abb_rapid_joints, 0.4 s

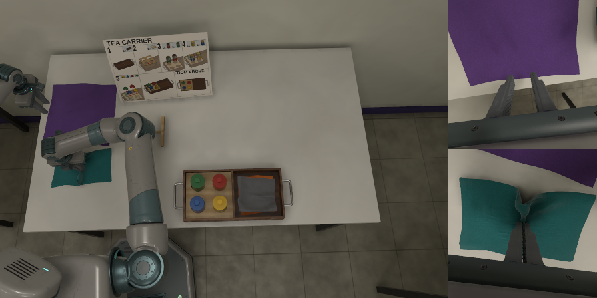R joints 91 2 -108 95 89 -71 96, 518 99 14, 0 0 -100, -4 -100 0, 3. L joints 87 22 -90 52 88 -87 -67, 791 229 83, 0 -1 -100, -99 12 0, 33. Torso joints 689. Base. Camera 60 -456 1417, 32 -4 -95, -12 -99 0
T_ROB_R: MoveAbsJ [91.0,2.0,-108.4,95.5,89.1,-71.4,95.6], vmax, fine, tool0;
T_ROB_R: g_MoveTo 3.2;
T_ROB_L: MoveAbsJ [86.8,22.0,-89.7,52.1,88.3,-87.1,-66.6], vmax, fine, tool0;
T_ROB_L: g_MoveTo 32.9;
Set_torso [689.2];
Set_base [0.0,0.0,0.0];

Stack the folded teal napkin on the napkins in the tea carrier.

T_ROB_R: MoveAbsJ [94.5,2.7,-106.1,96.8,92.6,-73.6,95.3], vmax, fine, tool0;
T_ROB_R: g_MoveTo 4.8;
T_ROB_L: MoveAbsJ [86.7,22.1,-89.7,52.2,88.2,-87.0,-66.5], vmax, fine, tool0;
Set_torso [690.9];
Set_base [0.0,-0.2,0.0];
